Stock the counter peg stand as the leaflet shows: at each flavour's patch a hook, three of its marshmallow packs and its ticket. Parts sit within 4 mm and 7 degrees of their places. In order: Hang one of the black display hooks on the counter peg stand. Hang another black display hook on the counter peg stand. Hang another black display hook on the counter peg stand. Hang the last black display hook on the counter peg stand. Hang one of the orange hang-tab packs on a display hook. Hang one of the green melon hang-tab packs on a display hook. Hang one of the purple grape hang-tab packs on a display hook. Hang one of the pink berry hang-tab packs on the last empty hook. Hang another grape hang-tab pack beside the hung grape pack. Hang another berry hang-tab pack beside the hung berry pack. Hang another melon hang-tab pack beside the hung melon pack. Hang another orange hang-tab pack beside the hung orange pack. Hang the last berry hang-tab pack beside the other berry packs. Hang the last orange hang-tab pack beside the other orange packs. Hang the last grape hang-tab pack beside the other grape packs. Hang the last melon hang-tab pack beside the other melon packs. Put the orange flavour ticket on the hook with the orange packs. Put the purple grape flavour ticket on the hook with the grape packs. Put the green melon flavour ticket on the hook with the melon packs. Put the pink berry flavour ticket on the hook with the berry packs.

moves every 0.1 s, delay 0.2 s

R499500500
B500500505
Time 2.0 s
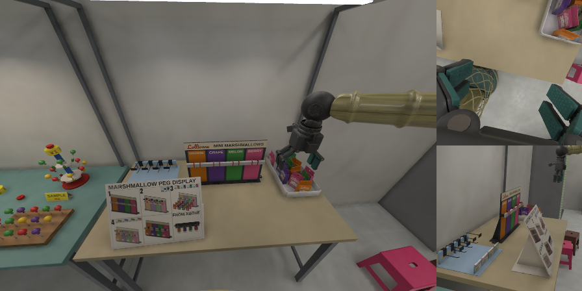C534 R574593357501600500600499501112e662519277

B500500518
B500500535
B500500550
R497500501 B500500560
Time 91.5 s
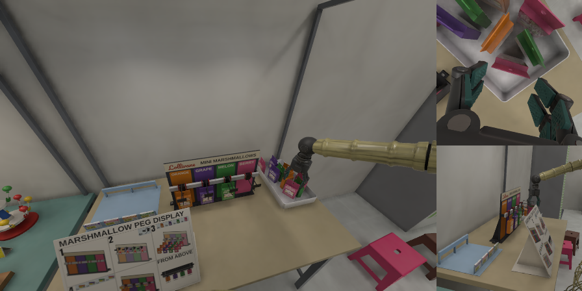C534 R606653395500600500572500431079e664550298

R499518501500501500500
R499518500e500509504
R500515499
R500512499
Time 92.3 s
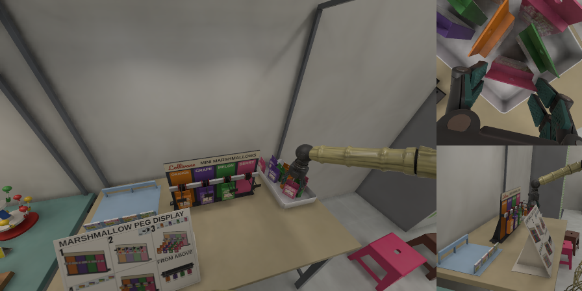C534 R606664395500600500571500430079e663554301

hold
hold
hold
R499493499
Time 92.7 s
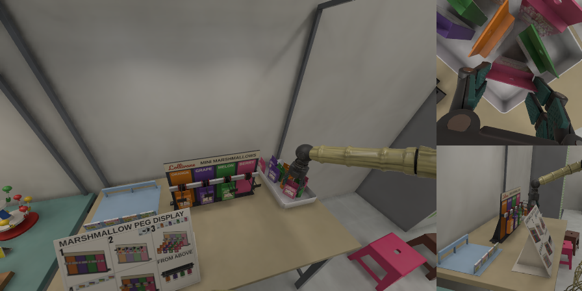C534 R606663395500600500571500430069e663554301

R499482499
R499467500
R499454500e504487488
R499451499e504488488
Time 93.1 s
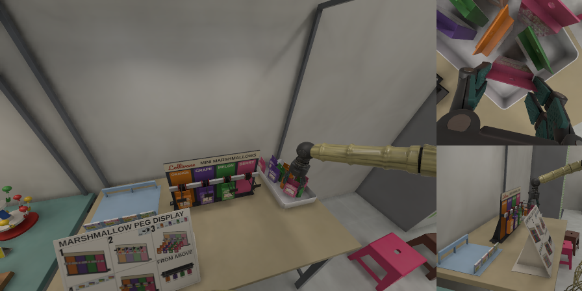C534 R606656395500600500571500430069e664551299

R499458499e502489491
R497468497499499500500e501491493
R492475494499498500500
R485481487500494500500
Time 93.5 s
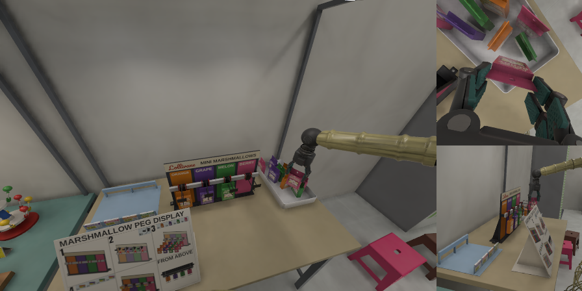C534 R606638395500600500572500430069e665546295

R479485481500488500500
R475488477500484500500
R472491474500483500500
R471493473500482500500e502498495
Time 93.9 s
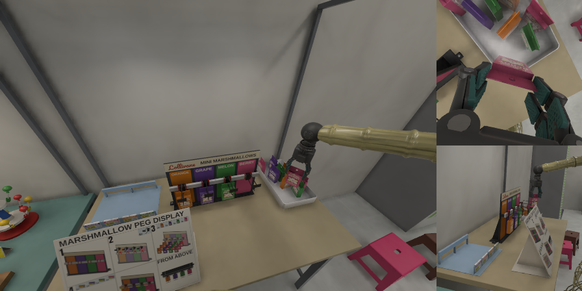C534 R598631387500600500582500442069e666544292

R471494473499482500500e501500498
R470495473499482500500e501500499
R470495473500482500500
R470495473500482500500
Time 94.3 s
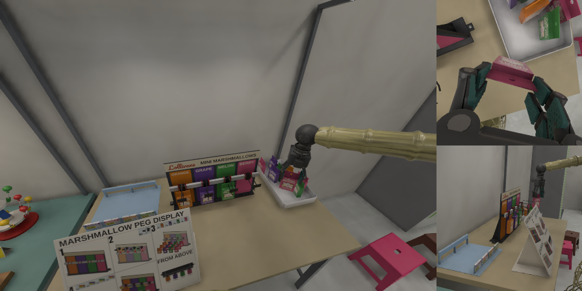C534 R585628375500600500594500467069e667543290

R470495473499482500500
R469496475499482500500
R467497477500482500500e492494510
R465499482500482501500e489494515
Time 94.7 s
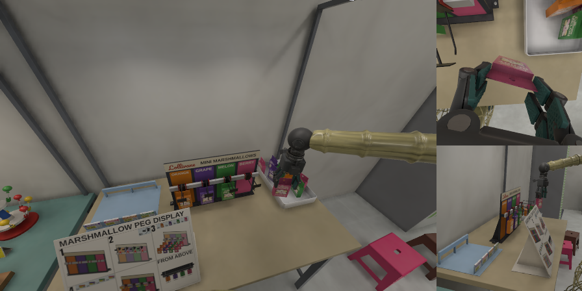C534 R572626364501600500600499494069e665540292

R464501488499483501500e484491522
R463504494499485500500e480489527
R464509499500490500500e477492529
R471512502500494500500
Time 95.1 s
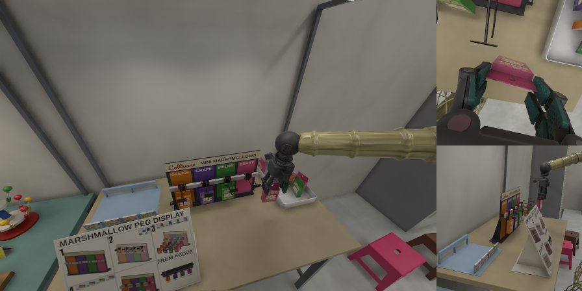C534 R557627358500600500598500519069e658536301

R482514502
R492511501500500501500
R498505500
hold
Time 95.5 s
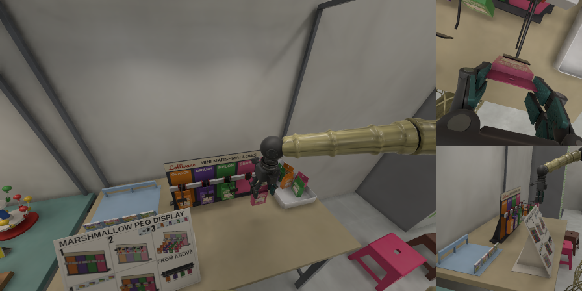C534 R548632358501600500597500524069e651534309

hold
hold
R498509503
R498519507e495508511
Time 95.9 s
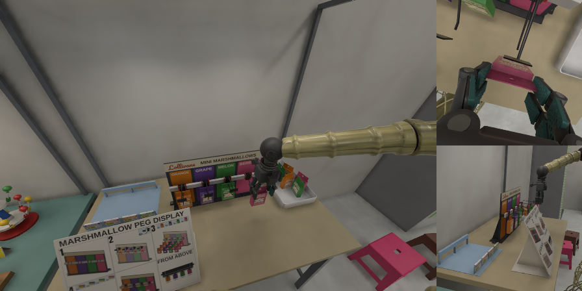C534 R548633358500600500597500524069e651535309

R497525509e493511514
R497524510e492510514
R497518511e492507512
R497512511e492505510
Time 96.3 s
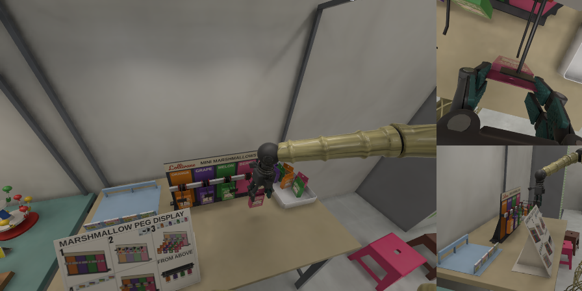C534 R547643362500600499597500524069e648539315

R497508512e494504508
R497505513e494503508
R497504512e493502508
R496503513e492501508
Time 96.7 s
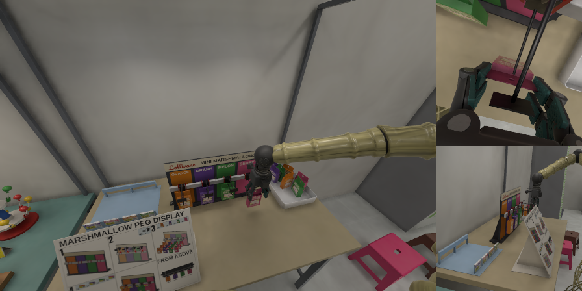C534 R546647367500600500597500524069e645540319

R495502518e490502510
R494500524e488502512
R494500527e487502513
R493500526e486501513
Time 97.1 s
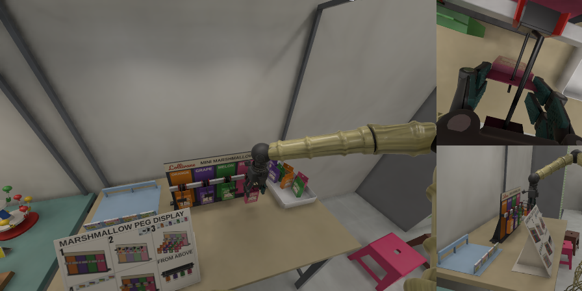C534 R544648375500600500597500524069e641541323

R495500521501501500500e489502510
R496501514
R498501506
hold
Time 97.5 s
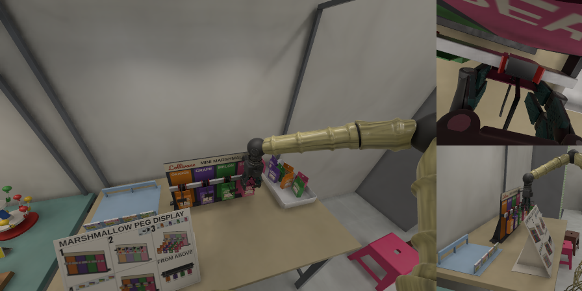C534 R542648384500600500597500523069e637541328

hold
hold
R500500500500500500513
hold
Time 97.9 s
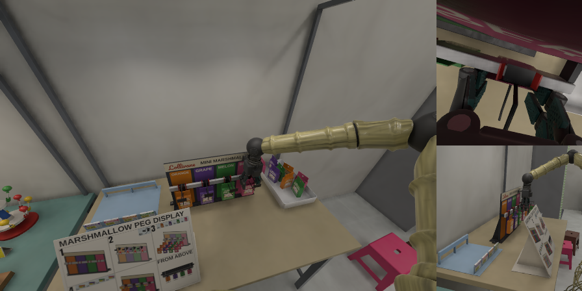C534 R541648385500600500597500523069e636542328

hold
hold
R499498500
R500491498
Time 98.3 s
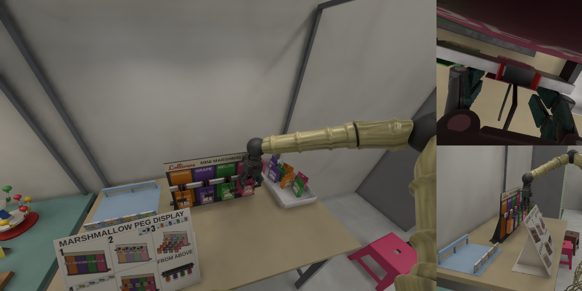C534 R542649385500600500597500523082e637542328

R500483496
R502477495e506491491
R505472495e507491489
R511465493500502500500e513488482
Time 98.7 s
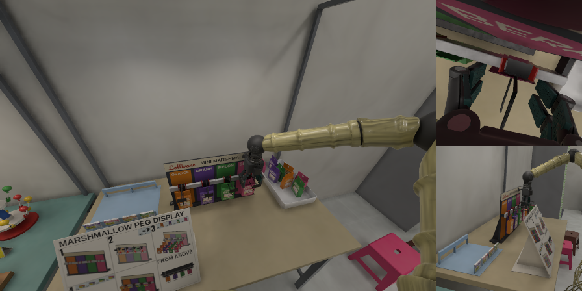C534 R542642384500600500597500524082e638539325

R518462491499505500500e518487476
R527469494499512500500e521491474
R534481499500519500500e522497474
R542496508500524500500e521504477
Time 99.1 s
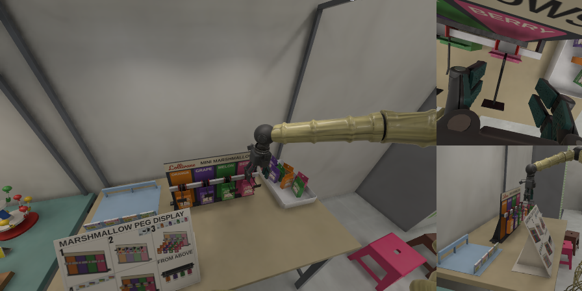C534 R550628381500600500599500514082e646534316

R545508515499526500497e518508482
R542514522499526500500e511510491
R538517529500526499500e505510499
R531518535500526499500e499510507
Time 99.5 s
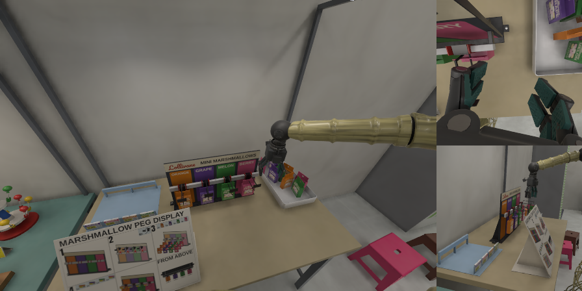C534 R569629387499600499597501476079e653537308

R526519539500527499500
R522520543501527499500
R518519545501526499500e484506522
R515520545501526499500e482510525
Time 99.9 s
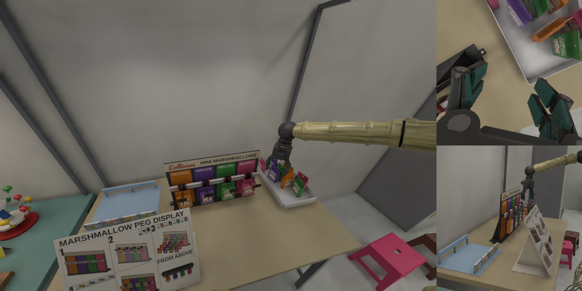C534 R581637403500600499580500440079e651540313

R514521544501526499500e480511526
R512522540501523500500e481512524
R509522533501518500500e484514521
R506519522501511500500e488511516
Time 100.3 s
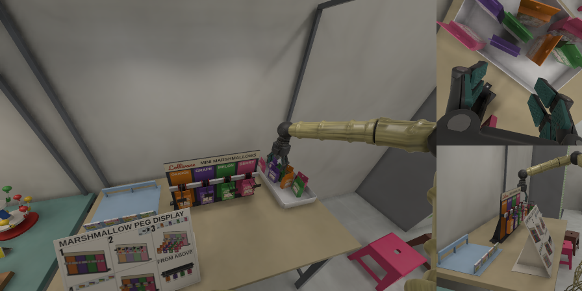C534 R588646422500600499552499415079e643545323

R502514513e492507510
R500507506e496504505
R499502501501500499500e499501501
hold
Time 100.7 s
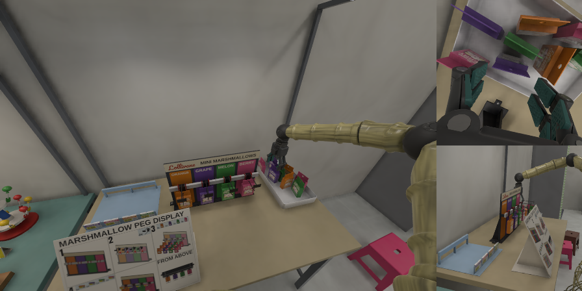C534 R590653429499600500543500410079e639549328

hold
R499507499500499500500
R499515499500498500500
R499519499
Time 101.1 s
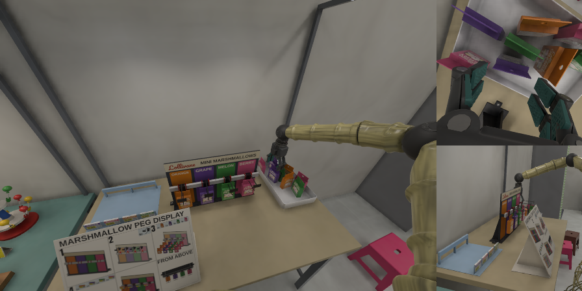C534 R590654429500600500543500410079e639549328

R499519500500499500500
R499516499e500510503
R500512499
R500506500
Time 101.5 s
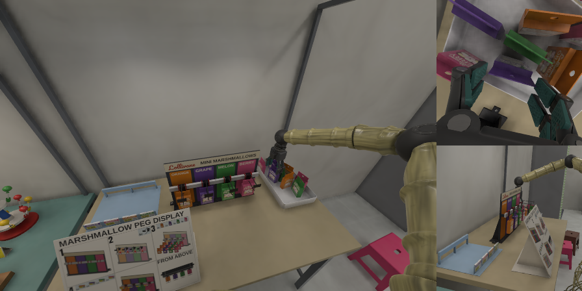C534 R590663428500600500545500411079e638553330

hold
hold
R500499500500500500488
hold
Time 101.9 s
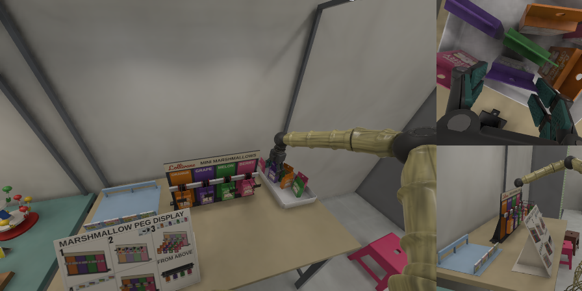C534 R590664428500600500545500411079e638554330

hold
hold
R499498499
R499488499
R499475500
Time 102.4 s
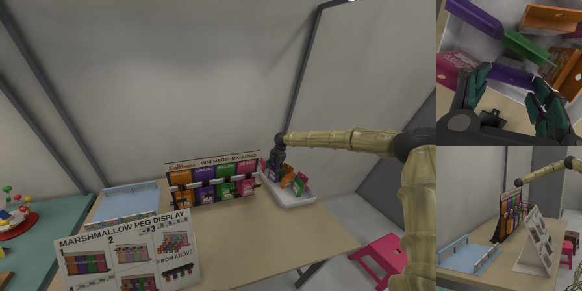C534 R590664428500600500545500411069e638554330

R499459500e504483491
R499451499e505481489
R499454499e503482491
R499465498e502485492
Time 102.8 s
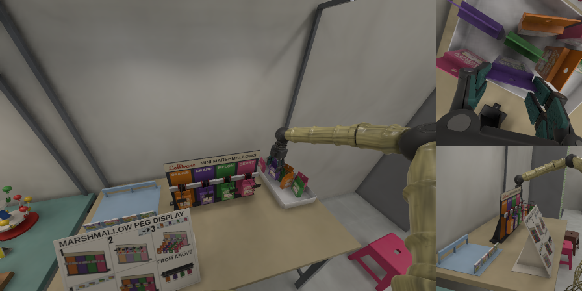C534 R590651428500600500545500411069e640547327

R496474490500499500500e505487490
R492478479500498500500e510487485
R487482464500493500500e515488480
R482486453500488500500e519489475
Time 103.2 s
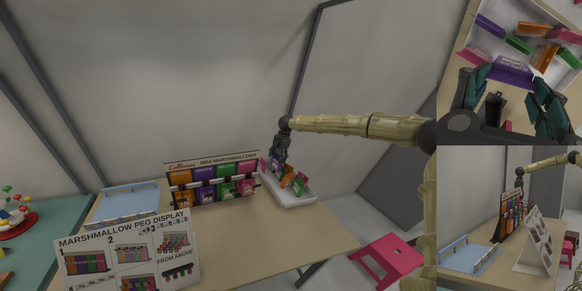C534 R589637425500600500546500411069e643540321

R481490449499485500500e520492474
R480493448499484500500e519495475
R481495448499483500500e518497476
R481496446499483500500e517499477
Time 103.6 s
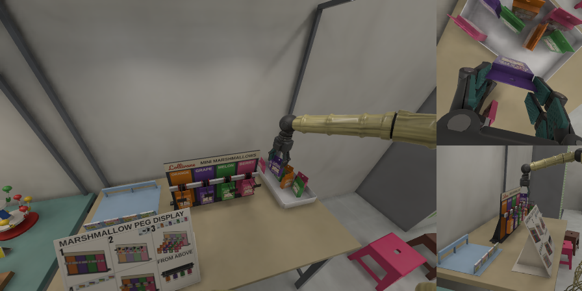C534 R582631406500600501561500421069e651537311

R481497446499483500500e516500478
R481499446499483500500e515500479
R482500446499483500500e513504482
R482501446499483500500
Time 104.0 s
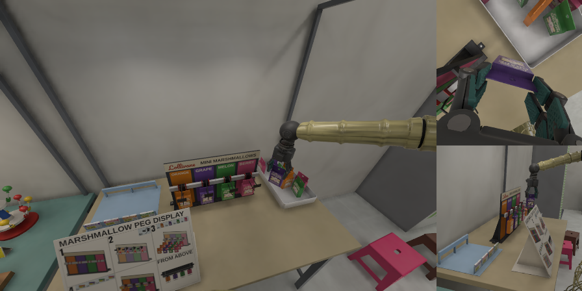C534 R574629383500600501579500439069e658536301

R478502448499483500500
R472502451499483500500e502498496
R464501459499483500500e492495509
R456501466499483500500e482489521
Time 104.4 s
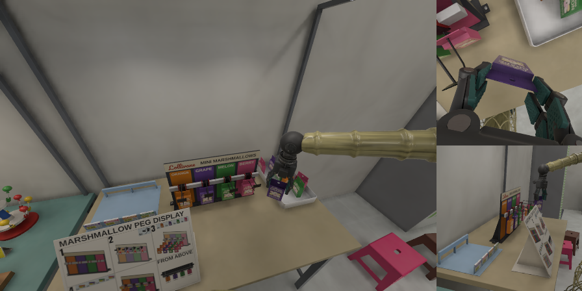C534 R565630360500600501592500461069e661536296

R450500476499483500500e471483532
R446499483499483500500e463482539
R444498490499484500500e458483542
R443498494499483501500e453485542
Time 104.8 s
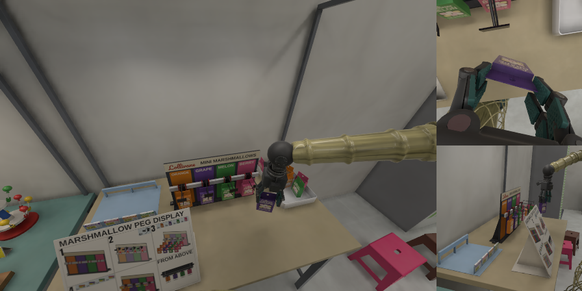C534 R546630346501600501599499485069e650530308

R443498499500483501500e451487540
R443499501500484501500e449490539
R442499502500486501500e447493537
R442501502500489501500e446495534
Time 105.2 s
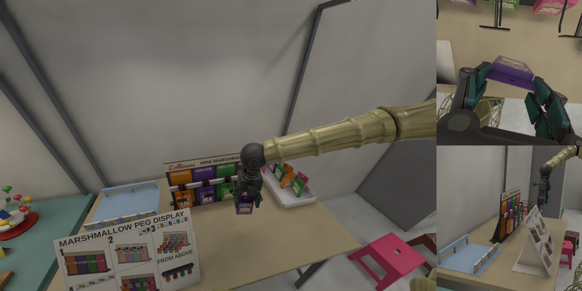C534 R522629344501600501599499510069e628523325

R446504502500493501500e448498530
R453506502e454501525
R466508501e466503518
R478509501e478504512
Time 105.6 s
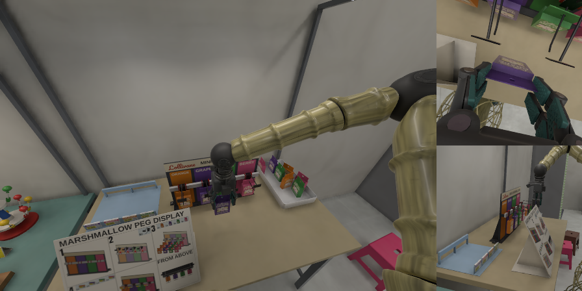C534 R499630344501600500597499524069e607522338

R490506501
hold
R499500500
hold
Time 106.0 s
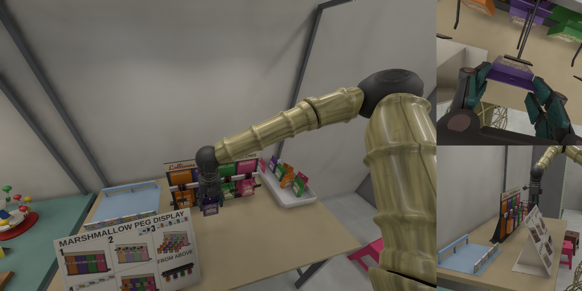C534 R491633344500600500597500524069e601522341

hold
hold
hold
R501500500
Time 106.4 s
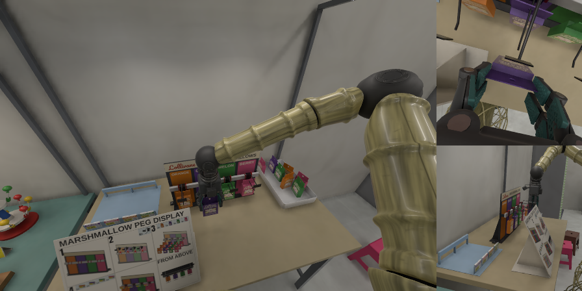C534 R491633345500600500597500524069e600523341

hold
hold
hold
R499510503
R498520506
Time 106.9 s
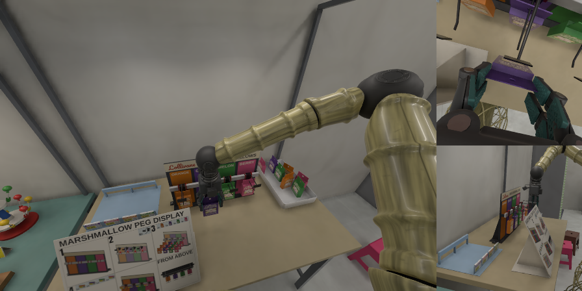C534 R491633345500600500597500524069e601523341

R497525509e493516511
R497525510e493518511
R497519511
R497512511500500500500
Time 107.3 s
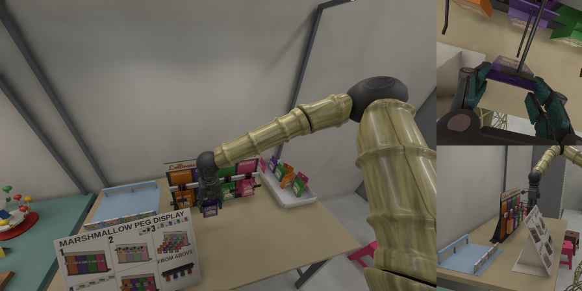C534 R490643348500600500597500524069e598529345

R497507512
R497505513
R497504512
R497504513e498507504
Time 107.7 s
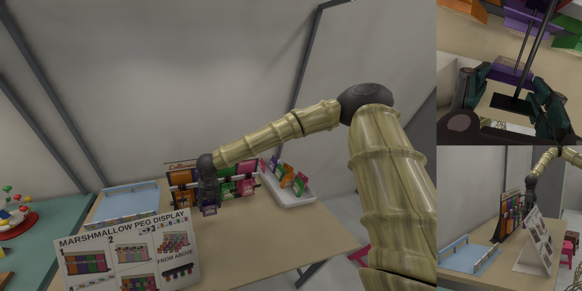C534 R489647353500600500597500524069e595531347

R495502518e497508504
R494501523e496507504
R495501520
R497501514
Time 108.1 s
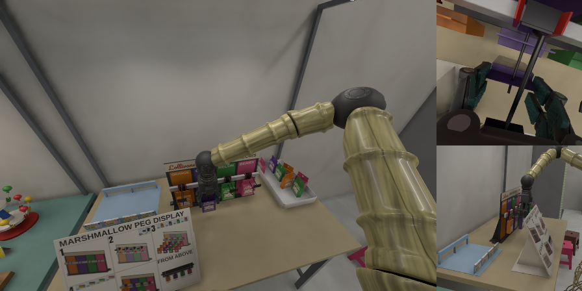C534 R487648361500600500597500524069e594534349

R498501507
hold
hold
hold
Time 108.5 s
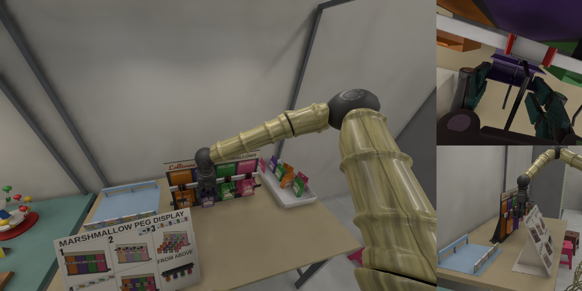C534 R486649365500600500597500524069e593535350

R500500500500500500513
hold
hold
hold
R500495498
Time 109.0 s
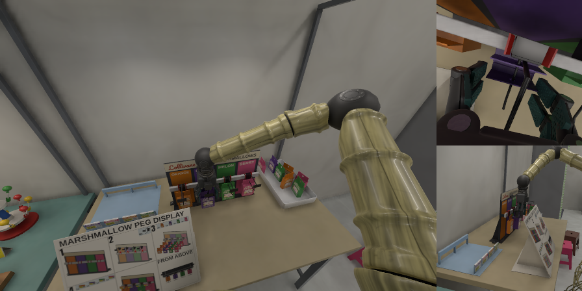C534 R486649365500600500597500524082e593535350

R500487497
R501480497e505492495
R503477499
R507471503
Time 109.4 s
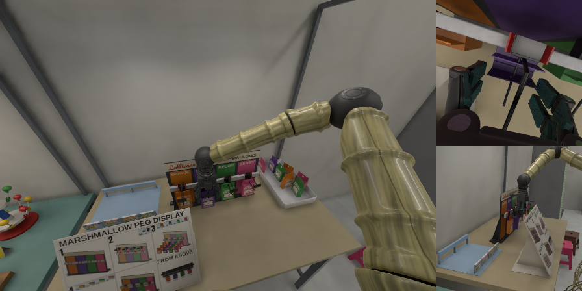C534 R486645364500600500597500524082e594532348

R512460507e517484486
R516452510e523483483
R519451511500499500500e524483481
R520453513500495500500e523486482
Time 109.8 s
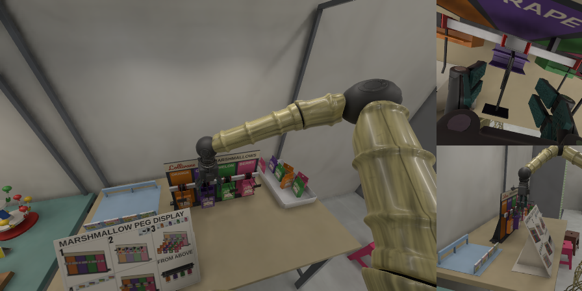C534 R491630367500600500597500524082e602526342

R521454515499490500500e523490483
R523457520500486500497e522494485
R526462526500485500500e520499488
R528469532500484499500e517502491
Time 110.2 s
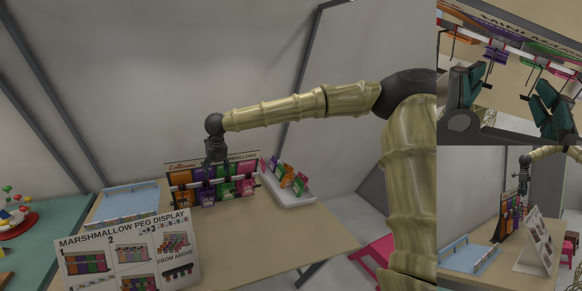C534 R500610373499600500594501534082e612521335

R528476537500484499500e513506495
R528483541500484499500e511509499
R529489544501484500500e507511502
R529495546501484500500e505513504
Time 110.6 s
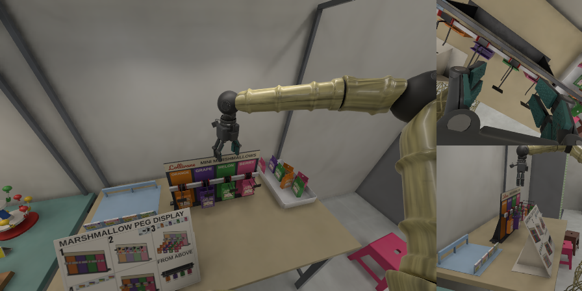C534 R512597388500600499583501556081e619523332

R528501546501485499500e502515506
R526504546501485499500e499515508
R527508545501484500500e498516509
R528511544501484500500e498516509
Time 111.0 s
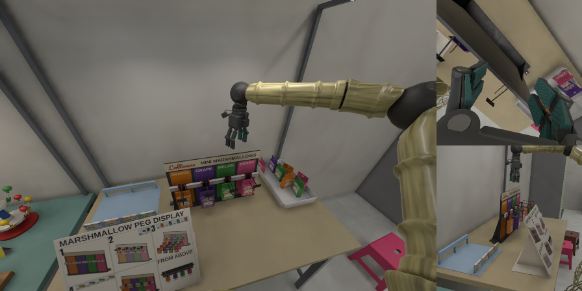C534 R524595408500600499567501574079e620530335

R531516542501484499500e498517509
R532520540501484499500e499519509
R532524537501485500500e501521508
R533528532501485500500e503521506
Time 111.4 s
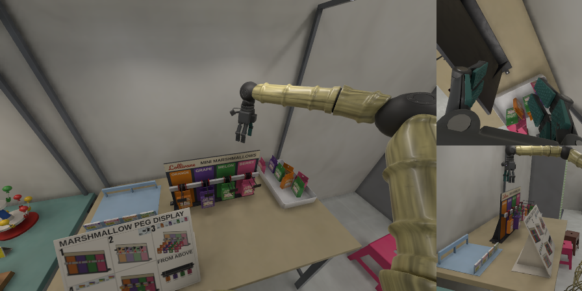C534 R538600427500600499547501588079e619538339

R535532527502484499500e506523504
R535536522502484499500
R534539518501484500500
R533541514501484500500
